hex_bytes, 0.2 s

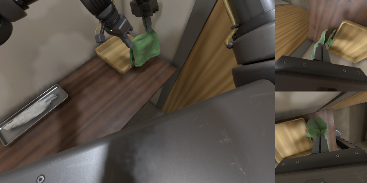R 51 369 520, 27 95 -14, 72 -30 -63, 2. L -36 370 418, 43 90 7, -72 29 63, 2. Base. Camera 600, 0 89 46, 100 0 0

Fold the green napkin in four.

7F47EF7F6800800800F8D803809802800800800F907FB800804
